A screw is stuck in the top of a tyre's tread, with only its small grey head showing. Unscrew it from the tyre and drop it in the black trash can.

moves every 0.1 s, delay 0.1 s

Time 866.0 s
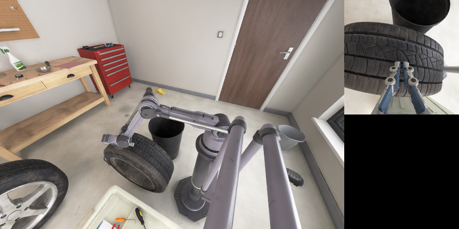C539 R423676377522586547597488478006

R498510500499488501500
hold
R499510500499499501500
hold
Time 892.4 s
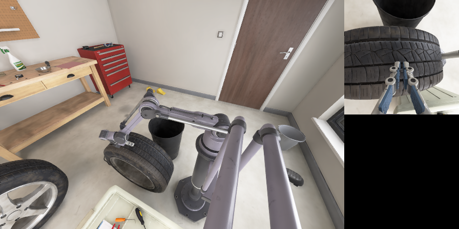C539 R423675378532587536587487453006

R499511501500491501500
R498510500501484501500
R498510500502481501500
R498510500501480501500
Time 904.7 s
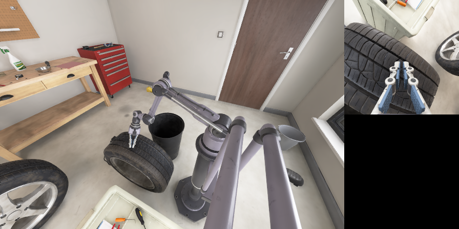C539 R425676376478585453406468487006

hold
hold
R500511502503493498500
R500511501504485498500
R500511501504482498500
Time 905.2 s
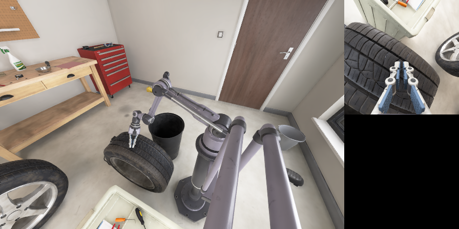C539 R425676376478585452406468485006

R500511502503481497500
R500511502503481497500
R500511502504483498500
R500511502504489499500
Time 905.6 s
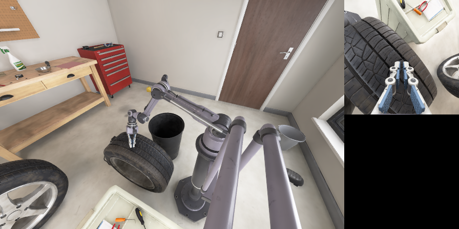C539 R425675376495587451415471457006

hold
hold
R500510501503492499500
R500510502504484499500
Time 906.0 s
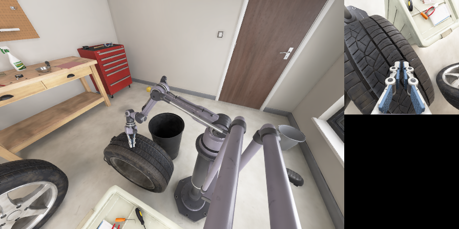C539 R425675376500587452419472449006

R500510502504481498500
R500510502504482499500
R500510502504482499500
R500510502504482499500
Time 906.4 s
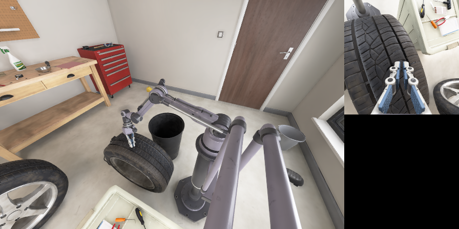C539 R425675377513589456434474429006

R500510502503489499500
R500510502502496500500
hold
hold
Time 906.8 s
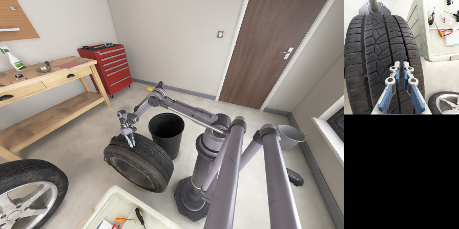C539 R425675377521589460447475419006

R500510502503492500500
R500510502504484499500
R500510503504482499500
R500510503504482500500
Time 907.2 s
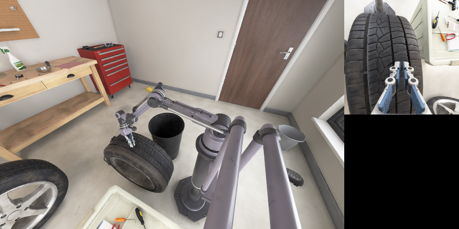C539 R425675377526589463457477413006

R499510503504481500500
R499510503504482500500
R500510503503489500500
hold
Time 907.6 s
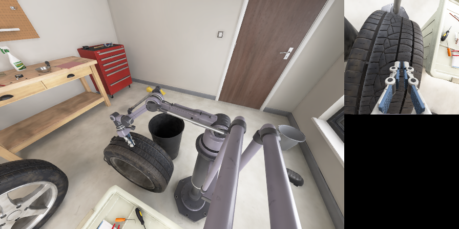C539 R424675377535590474482479404006

hold
R500510502503492500500
R499510502503484500500
R499510503503481500500
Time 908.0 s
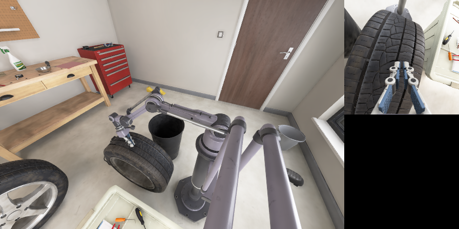C539 R424675378537590477489480403006

R499510503503481501500
R499510503504481501500
R499510503504482500500
R499510502503489501500
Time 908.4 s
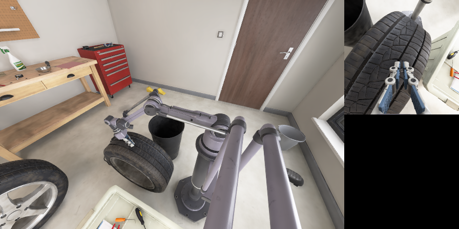C539 R424675378542590491516482403006

hold
hold
R499510502502491501500
R499510501503484500500
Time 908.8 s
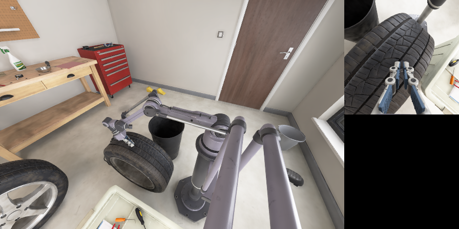C539 R424675378543590496525483405006

R499510501503481500500
R499510501502481501500
R499509502502481501500
R499509502502482501500
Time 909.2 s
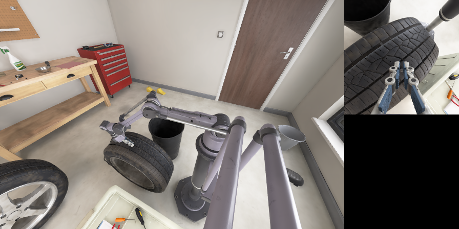C539 R423675378544589509548485414007

R499509502502488501500
hold
hold
R499505501501500501510
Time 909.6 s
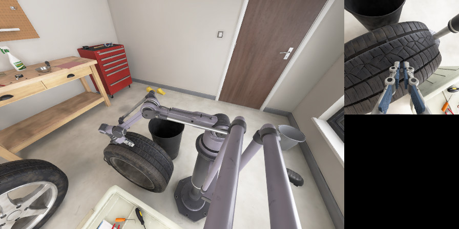C539 R423675378542589518562486423007

R499502500501500501506
R500499499
R500494499500501501500
R501494500499507501500
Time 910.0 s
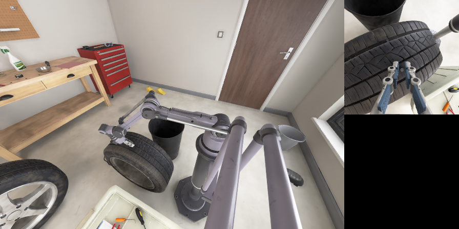C539 R423675378541589518562487423013

R501496501498513501500
R501498501498516501500
R501499501498517500500
R501500501498517500500
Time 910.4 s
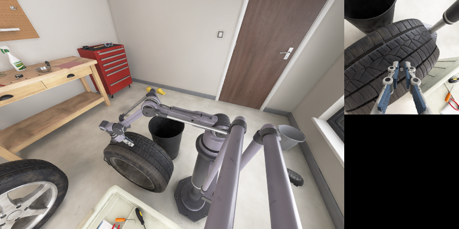C539 R423674378542590510549486414013

R501500501498516501500
R502500501498516501500
R502500500498517501500
R501501500498517501500
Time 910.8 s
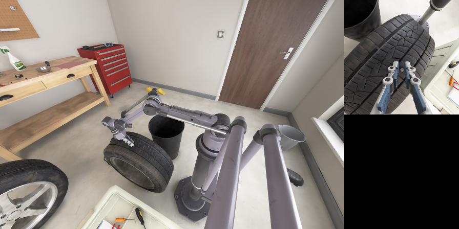C539 R424673378542590496526484405013

R501501501498515500500
R501501500499509500500
R500502500
hold
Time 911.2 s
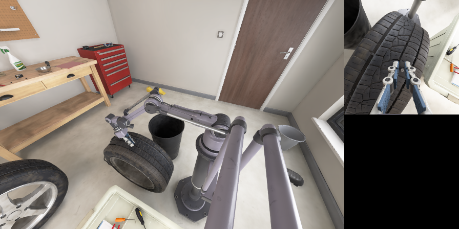C539 R424674378540590486506482402013

hold
hold
R500500501500501500496
R500500501500502500500
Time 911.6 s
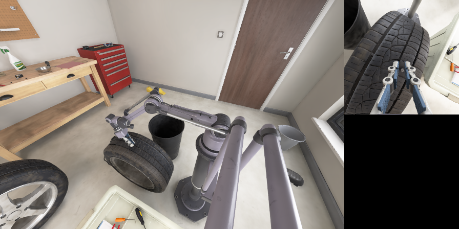C539 R424674378540591485505482402013

hold
R501501498
hold
hold
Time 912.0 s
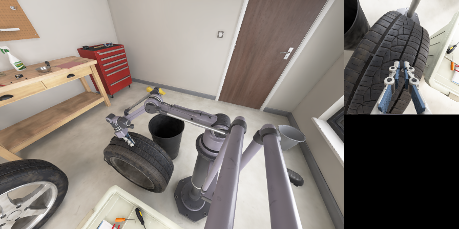C539 R424674379539591485503482402009

hold
R499499502
R498499503
R499500501
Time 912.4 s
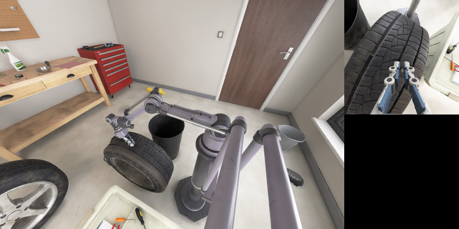C539 R424674379539591485503482402009

R501501498
hold
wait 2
R500501500
hold
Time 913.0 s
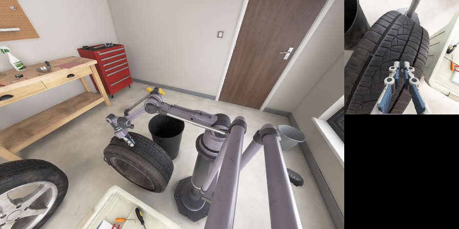C539 R424674378539591485503482402009

R500502500
R499502500
R499503501
hold
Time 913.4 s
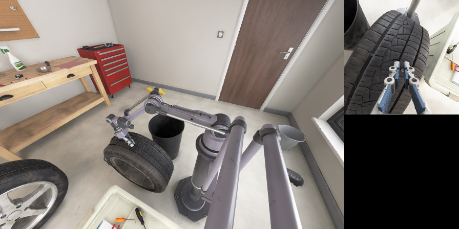C539 R424675378540591485503482402009

R499504501
R499505501
hold
R499505501
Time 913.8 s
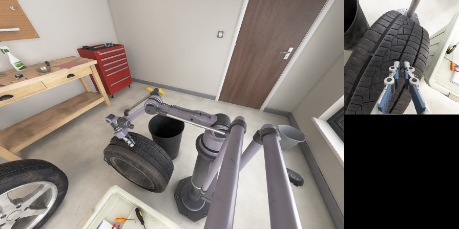C539 R424675378540590484504481402009

hold
hold
R499501501501500501504
R500498500
hold
